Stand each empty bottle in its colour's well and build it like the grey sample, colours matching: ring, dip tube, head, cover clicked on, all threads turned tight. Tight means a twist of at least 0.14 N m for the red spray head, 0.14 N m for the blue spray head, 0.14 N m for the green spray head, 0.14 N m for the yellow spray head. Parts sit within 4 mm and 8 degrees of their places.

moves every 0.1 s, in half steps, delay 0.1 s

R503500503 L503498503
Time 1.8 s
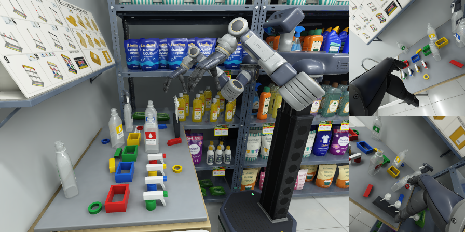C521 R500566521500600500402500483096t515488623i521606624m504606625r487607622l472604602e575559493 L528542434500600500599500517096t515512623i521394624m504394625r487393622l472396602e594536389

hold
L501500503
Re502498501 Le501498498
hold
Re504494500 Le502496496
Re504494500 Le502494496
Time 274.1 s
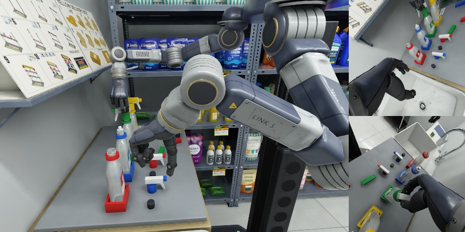C521 R441571456497596528508528404019t514527625i524559625m507563625r490540566l479539559e499518508 L487567340500600500584500445057t515489625i524417626m506417626r490460566l479461559e575552320

R497500501499602502500
R499500502497604501500t502509498i499498499m499498499e519508526
R498500504498604499500t503520494i498495497m499493497r500500498l500500498
R500500504500604500500t504530490i497490495m499488495r500500497l501500497
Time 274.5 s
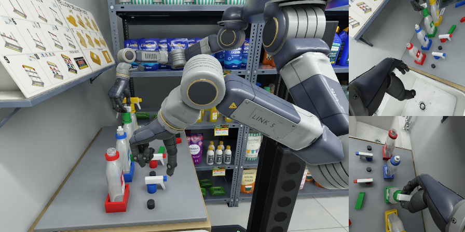C521 R440571457518596522439528426017t514528625i524556626m506563625r490540566l479539559e504520515 L487567340500600500584500445057t515489625i524417626m506417626r490460566l479461559e575552320

R501500503500604500500t504530489i497486494m499486494e502502501
R500500504500604500500t504528489r500500497l501501497
R502500505500604500500r500500497
R505498504500604500500l500500498e484502476
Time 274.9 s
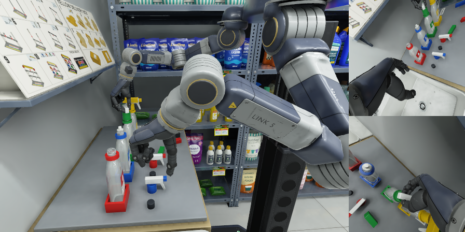C521 R440571457527596503404527490015t514530624i524557625m506563625r490540562l479540556e505521516 L487567340500600500584500445057t515489625i524417626m506417626r490460566l479461559e575551320

R505498504500602500500r500500497l500500498
R505500504500600500500e477502462
R506500502499592497500t503527490r500501497l500501498
R504498502499578497500
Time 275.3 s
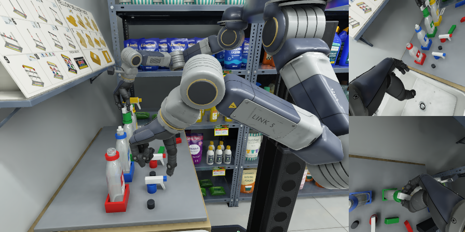C521 R441571457521596483424527559015t514530624i524557625m506563625r490540559l479540553e502523510 L487567340500600500584500445057t515489625i524417626m506417626r490460566l479461559e575552320

R504498502500546500500
R504498502500516500500r499501498l500501499
hold
hold
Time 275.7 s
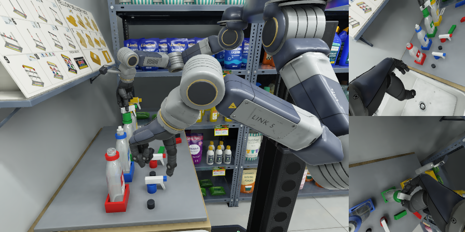C521 R440571457516596478444527578015t514530624i524557625m506563625r490542557l478541552e500524505 L487567340500600500584500445057t515489625i524417626m506417626r490460566l479461559e575552320

Rt501514496i498492497m500493497
R502496501t500501500i500499500m500499500r501500501
R502494501t500499500i500502500m500502500
R502492501t500498500i500503500m500503500
R504480502t500497500i500504500m500504500
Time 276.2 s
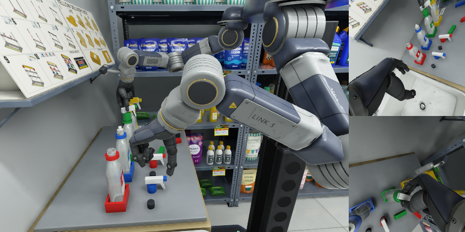C521 R440571457516596478444527578018t514528625i525558626m506564625r490542557l478542551e500524505 L487567340500600500584500445057t515489625i524417626m506417626r490460566l479461559e575552320

R504468502500496500500t501493500i500512500m500508500r499499502l500499501
R502466501500476500500t501493500i500512500m500508500l501497503e495476511
R500470500500452500500m500504500r500499506l500498505e501476522
R500482500500426500500i499504500l500500504e511484531
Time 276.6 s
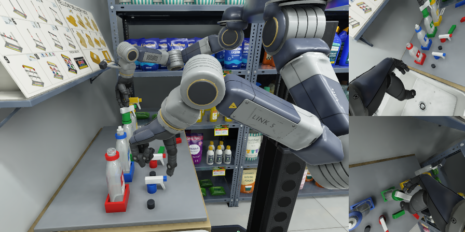C521 R441565457518596479438528573033t515522625i524569626m506572625r490541559l478540553e499521507 L487567340500600500584500445057t515489625i524417626m506417626r490460566l479461559e575552320

R501494498498408499500r500499503l500500503e517492536
R501498498500400500500r500500502
R501498498500398500500r500500502l500500502
R503500497500396500500e513496521
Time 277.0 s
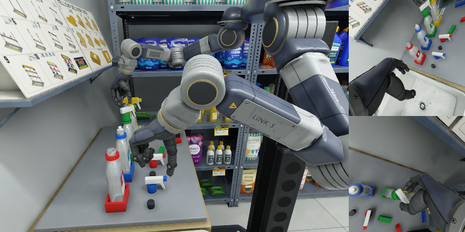C521 R440563456527596494406528521037t515520625i524573626m506572625r490540564l478539557e502518514 L487567340500600500584500445057t515489625i524417626m506417626r490460566l479461559e575552320

R503500497500396500500r500500502l501500502
R503498497499398502500
R505498498499398502500
R507500499500396500500t500501500e490492489
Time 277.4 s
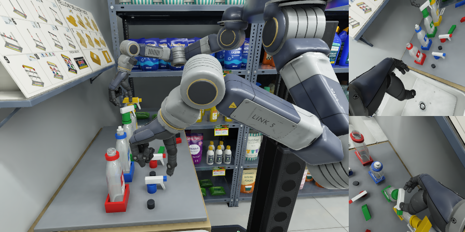C521 R440563456524596515418528450037t515520625i523573626m506572625r490540566l479539559e504518517 L487567340500600500584500445057t515489625i524417626m506417626r490460566l479461559e575552320

R507500499500396500500
R506498501500396500500
R506498501500396500500
R506500501500396500500e471480461
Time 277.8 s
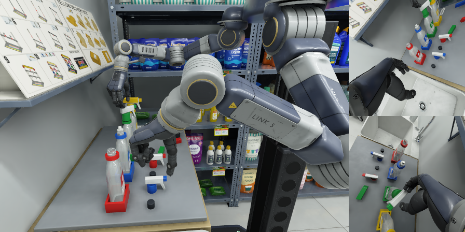C521 R441563456507596527477528407037t515521625i523573626m506572625r490540566l479539559e501517513 L487567340500600500584500445057t515489625i524417626m506417626r490460566l479461559e575552320

R506500501500398500500
R506498502500408500500
R506498502500424500500
R505498504499454502500
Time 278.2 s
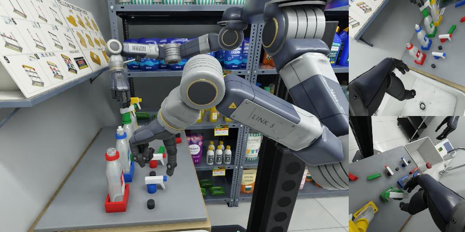C521 R441563456487596524547528416037t515521625i523573626m506572625r490540566l479539559e496513505 L487567340500600500584500445057t515489625i524417626m506417626r490460566l479461559e575552320

hold
R503498503500498500500
hold
R502500501
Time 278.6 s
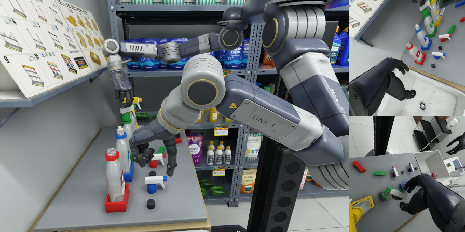C521 R441563456481596521563528427037t515521625i523573626m506572625r490540566l479539559e495512503 L487567340500600500584500445057t515489625i524417626m506417626r490460566l479461559e575552320

R502502501500498500500t500505500i500495500m501496500
R504518500502482501500t500506500i500494500
R504532500502468501500i500494500m500495500e493500482
R504534502500476500500t500505500i500494500m500495500
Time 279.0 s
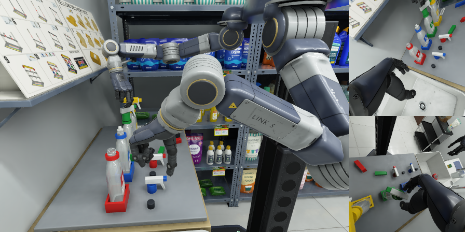C521 R441565456480596520567528431029t515525625i523569626m507569625r490540566l479539559e494513502 L487567340500600500584500445057t515489625i524417626m506417626r490460566l479461559e575552320

R502528501t500505500i500494500m500495500
R504518502t500505500i500494500m500495500
R504506502500504500500t500505500i500493500m500495500
R501500503500522500500t500500499i500499499m500495500
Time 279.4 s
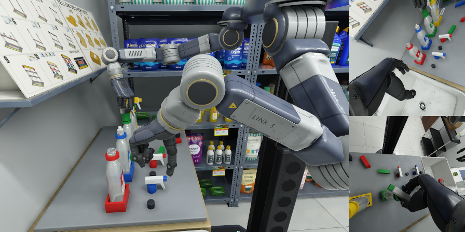C521 R441571456479596518574528439018t515530625i524562626m506564625r490540566l479539559e494514500 L487567340500600500584500445057t515489625i524417626m506417626r490460566l479461559e575552320

R499502502499544502500t500500499i500500499m500498500
R500502500499566502500t502514496i499493498m500496498r500500499l500500499
R500500500500582500500t503525493i498488497m499492496r500500497l500500497e519514532
R499500502500580500500t504532488i498485495m499488494
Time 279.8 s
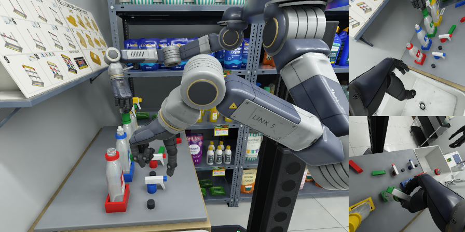C521 R441571456485596524552528419016t514529624i524560625m507561625r490540566l479539559e496517503 L487567340500600500584500445057t515489625i524417626m506417626r490460566l479461559e575552320

R499500502500570500500t504530488i497485494m499487494r500500497l501500497
R499500502500564500500t505529488r500500497l501501498
R499500502499562502500t506529488m499486493l501501498e517508522
R499500502499562502500t507529488r500500497l500500498
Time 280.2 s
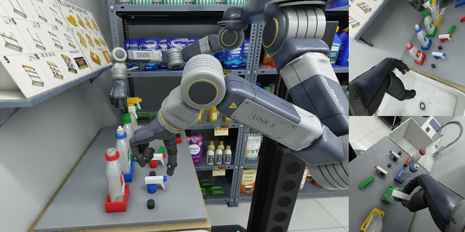C521 R441571456500596528502528404014t512531624i523558625m507562625r491540562l479540556e500520509 L487567340500600500584500445057t515489625i524417626m506417626r490460566l479461559e575552320

R500500504500562500500
R500500504503558499500t510529489m498483493r500500497l500500498
R500500504503548499500e506498511
R501500503502528501500t512529488i499488495r499501498l500501498
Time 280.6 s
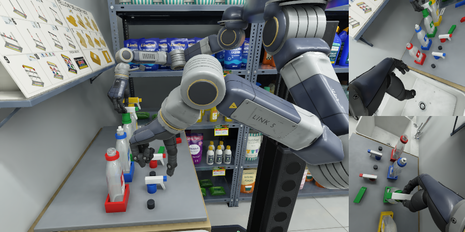C521 R440571456511596525460527413014t509532624i523557625m508564625r491540559l479540553e504522514 L487567340500600500584500445057t515489625i524417626m506417626r490460566l479461559e575551320

R501500503502512501500t515530488i499490496m497484493
hold
Rt517530488m497483493r500501499l500501499
R500500504503500499500t514523492i498493497m498487495
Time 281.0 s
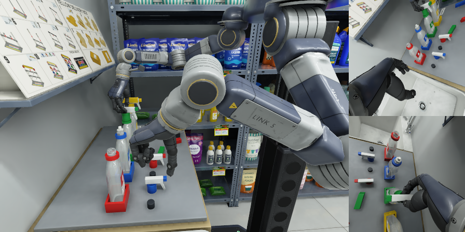C521 R441571456514596522450527418013t507531624i523555624m508565625r490541557l479541552e505521515 L487567340500600500584500445057t515489625i524417626m506417626r490460566l479461559e575552320

R503500503503486499500t505508498i500498499m499495498
R503498503504476502500t500499500i500501500m500501500r500499501l500499501
R504498502504482502500t499498500i500502500m500503500
Rt499497500i500502500m501504500
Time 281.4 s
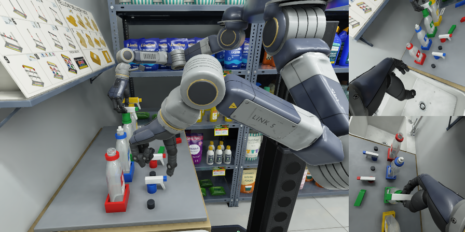C521 R440571456512596524458527413015t508530624i524556625m508564625r490541557l478541551e504521514 L487567340500600500584500445057t515489625i524417626m506417626r490460566l479461559e575552320

Rt500496500i500504500m500505500
R502498501500500500500t504489500i501516500m500510500r500500502l501499503
R502498501t506492500i500514501m499507500r500501505
Rt506495500m499503500
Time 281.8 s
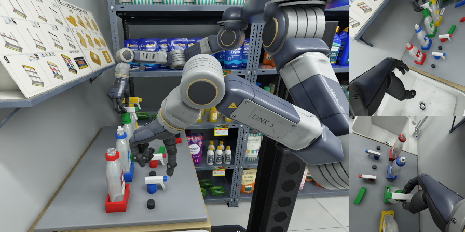C521 R440571456511596525461528412027t508524624i524563625m508571625r490540558l478540553e504521514 L487567340500600500584500445057t515489625i524417626m506417626r490460566l479461559e575552320

Rm499499500r500499503l500500502
R502496501t502506500i500496500m499496500r500500504l500499505
R504476502m499495500r500500504
R506456502500502500500m500495500
